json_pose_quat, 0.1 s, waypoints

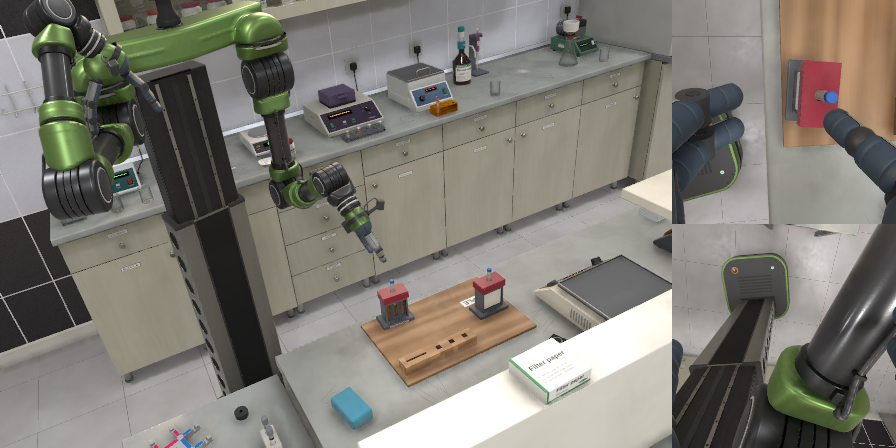R 250 -230 1628, 6 0 -100, 2 -100 0, 126, tips 0 -75 146, 12 74 147, -12 74 147. L 479 236 1137, 17 31 -93, 95 -32 7, 50, tips 0 34 146, 12 -33 147, -12 -33 147. Base. Camera 1487 -518 1995, -72 46 -51, 59 79 -13
{"right": {"position": [0.250, -0.230, 1.628], "rotation": [0.000, -0.999, -0.011, -0.030], "gripper": 0.126, "thumb": [0.000, -0.075, 0.146], "index": [0.012, 0.074, 0.147], "middle": [-0.012, 0.074, 0.147]}, "left": {"position": [0.479, 0.236, 1.137], "rotation": [0.076, -0.795, -0.579, -0.164], "gripper": 0.050, "thumb": [0.000, 0.034, 0.146], "index": [0.012, -0.033, 0.147], "middle": [-0.012, -0.033, 0.147]}, "base": [0.000, 0.000, 0.000]}

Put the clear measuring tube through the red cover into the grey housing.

{"done": true}
